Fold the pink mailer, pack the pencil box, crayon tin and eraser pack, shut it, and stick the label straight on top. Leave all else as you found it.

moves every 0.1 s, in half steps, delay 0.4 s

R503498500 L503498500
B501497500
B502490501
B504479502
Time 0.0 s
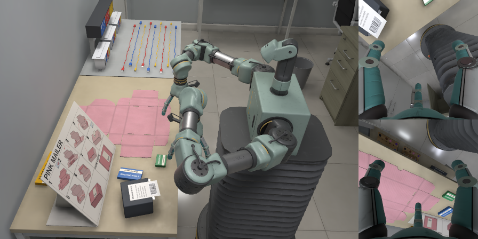C540 R506751564500600500494500400142t500418647i571541647m429541647e532706627 L515731475500600500506500600142t500582647i571459647m429459647e516689407

B506468502
B509457502
B511448503
B513441504
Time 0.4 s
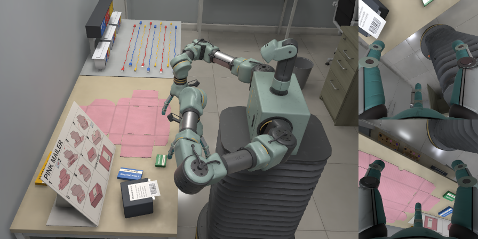C540 R506751565500600500494500400142t500418647i571541647m429541647e532706628 L515731476500600501506499600142t500582647i571459647m429459647e515689408

B513435505
B514431505
B515429505
B515428504
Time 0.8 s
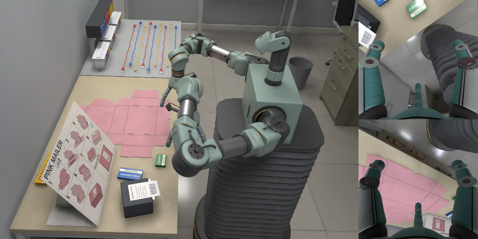C540 R503751583500600500495500400142t500418647i571541647m429541647e530706644 L513731494500600500505500600142t500582647i571459647m429459647e513688424

B515429504
B514431504
B513436504
B511443504
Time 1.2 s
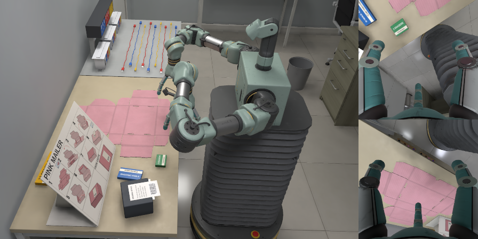C540 R497751612500600500496500400142t500418647i571541647m429541647e522706676 L508731524500600500504500600142t500582647i571459647m429459647e510689456

B510451504
B509460503
B507469502
B504480501
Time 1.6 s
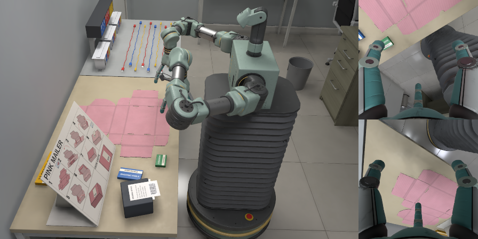C540 R493751635500600500497500400142t500418647i571541647m429541647e517706696 L505731547500600500503500600142t500582647i571459647m429459647e508689475

hold
hold
hold
hold
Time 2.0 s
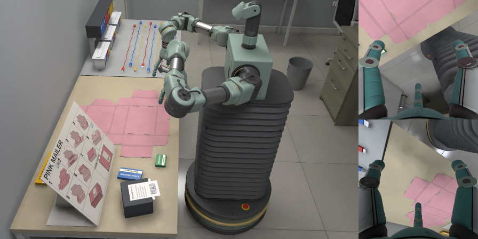C540 R489751650500600500498500400142t500418647i571541647m429541647e513706712 L502731561500600500502500600142t500582647i571459647m429459647e506689491

hold
hold
hold
hold
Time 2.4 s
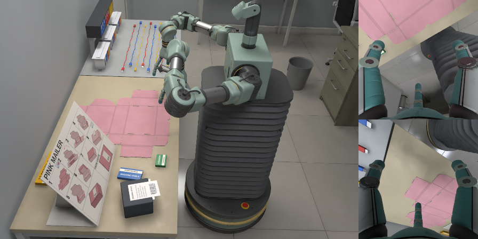C540 R490750649500600500498500400142t500418647i571541647m429541647e513706714 L502731561500600500502500600142t500582647i571459647m429459647e505689493

hold
hold
hold
hold
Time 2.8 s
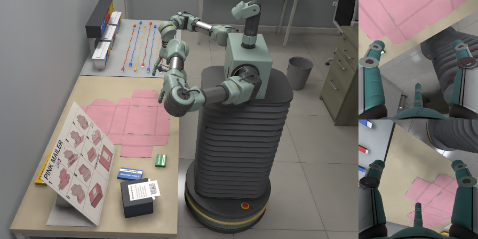C540 R489751650500600500498500400142t500418647i571541647m429541647e513706715 L502731562500600500502500600142t500582647i571459647m429459647e505689494

hold
hold
hold
hold
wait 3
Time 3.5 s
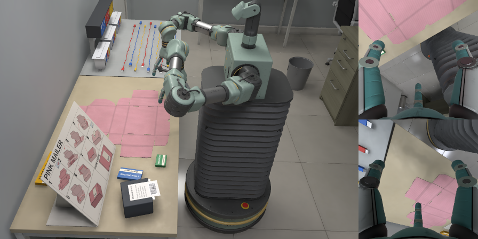C540 R489751650500600500498500400142t500418647i571541647m429541647e513706715 L502731562500600500502500600142t500582647i571459647m429459647e505689494

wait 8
R492500484500482500500t500504500i497498500m503498500 L480504500503490500500t500496500i496502500m504502500
R482504467500464500500t500512500i490494500m510494500 L457512498504480498500t500488500i489506500m511506500
R471508452500448500500i490494500m510494500 L435520497505470496500t500488500i490506500m510506500
R468508445500444500500t500509499i491495499m509495499 L429522495505468496500t500490500i491506500m509506500
R468508445500442500500t500506500i491495500m509495500 L429522495505466496500t500494500i491506500m509506500
R470506446500442500500t500506500i490495500m510495500 L432520498507468497500t500495500i490505500m510505500
R470506449499442502500t500506500i490494500m510494500 L432518498506468499500t500495500i490505500m510505500
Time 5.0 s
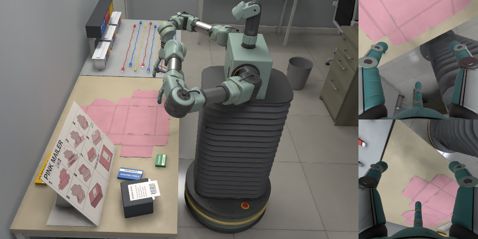C540 R488751647500600500509500400131t500427647i564537647m436537647e511705713 L498732562501600501496499600131t500574647i563463647m437463647e505689494

R470506449499442502500t500507500i490494500m510494500 L431520499506468499500t500494500i490505500m510505500
R470508449499442502500t500507500i490494500m510494500 L431520499506468499500t500492500i490506500m510506500
R470508449500442500500t500508500i490494499m510494499 L431520499507466497500t500492500i490506500m510506500
R469508448500444500500t500508500i490494495m510494495 L431520499507468497500t500491499i490506495m510506495
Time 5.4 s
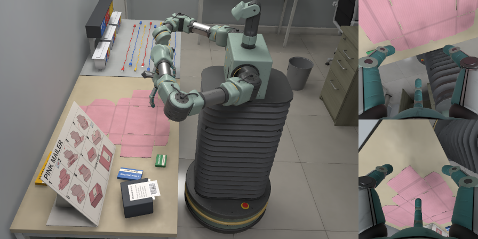C540 R482753639501600500541500409107t500436647i552530647m448530647e505704705 L486736561503600505477496597107t500564647i552470647m448470647e505693493

R469506448499444502500t500509500i490494491m510494491 L432520498505468496500t500492500i490506491m510506491
R470508449499444502500t500509500i489494487m511494487 L431520499504468498500t500492500i489506487m511506487
R470508449499442502500t500511495i496498494m504498494 L431520499504468498500t500488495i496502494m504502494
R470508449500442500500t500512491i496498495m504498495 L431520499506466499500t500488492i497502495m503502495
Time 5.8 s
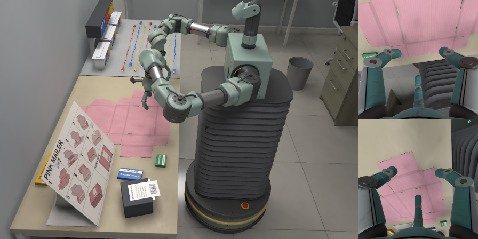C540 R477755630501600500569500427082t500445647i540523646m460523646e501702697 L474740561503600509459493591083t500555647i540477647m460477647e503696495

R470506449500442500500t500512488 L431520499507466497500t500489489
R470506449500442500500t500510494i497498498m503498498 L432520498507468497500t500490493i497502498m503502498
R470506449499442502500t500509499i490494494m510494494 L432518498507468497500t500490498i490506494m510506494e481524533
R470508449499444502500t500498501i500500499m500500499 L432520498506468499500t500501500i500500499m500500499e479522536
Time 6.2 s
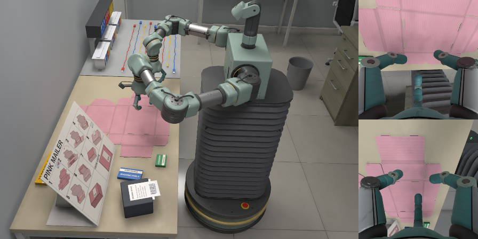C540 R471756621500600500588500453057t500458644i529517635m471517635e496700688 L463744561503599512443492582057t500542644i529483635m471483635e501699498

R470508449499444502500t500499497 L433522501506468499500t500501497i501499500m499499500e478524541
R470506449499444502500t500498497i505503502m495503502 L436528500504470498500t500502497i505497502m495497502e478522544
R470508449499442502500 L438534500504472498500
R470510449499442502500t500500499 L445544497504476498500t500500499
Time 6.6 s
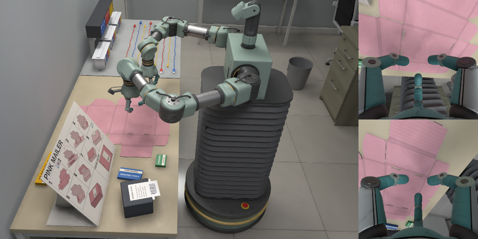C540 R465758612501600500599499489038t500470637i522513630m478513630e493699676 L449748561502598517427490568039t500529636i523487631m477487631e498703503

R470516449499442502500 L454550496503482500500
R472534450500448500500 L465558494503488500500
R476554455500454500500 L474562496
R485576467500468500500 L479566495
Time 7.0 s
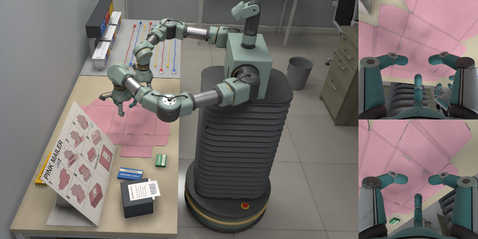C540 R460760604500600500599500517047t500468634i527516632m473516632e491698669 L440753561501598520418490556047t500532633i527484632m473484632e496706507

R494586478 L484564495
R500568490 L490550497
R501540498 L496528499
R502514501 L502510501
